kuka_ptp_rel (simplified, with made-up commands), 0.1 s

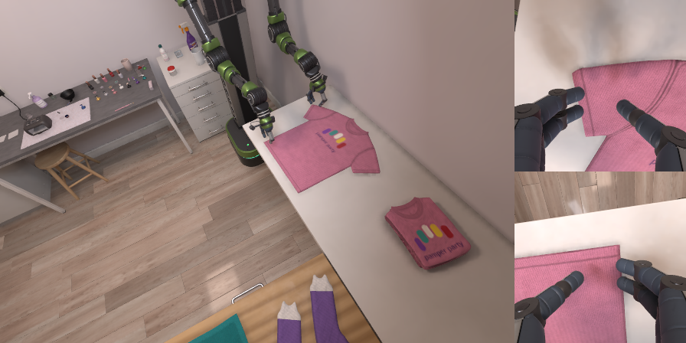R joints -11 23 66 -11 -50 -164, 668 -128 57, 0 0 -100, -100 4 0, 37, tips 0 -28 145, 12 26 146, -12 26 146. L joints -3 8 87 -17 -59 -152, 583 221 57, 0 0 -100, 94 34 0, 36, tips 0 28 145, 12 -26 146, -12 -26 146. Torso joints 711. Base. Camera 1443 -409 1009, -54 12 -83, 43 89 -15

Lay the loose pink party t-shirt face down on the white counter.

R: PTP_REL {A1 -0.01, A2 0.14, A3 -1.08, A4 -0.16, A5 0.91, A6 0.24}
R: GRIP(37.2)
L: PTP_REL {A1 0.14, A2 -0.01, A3 -0.66, A4 -0.03, A5 0.68, A6 0.09}
L: GRIP(36.6)
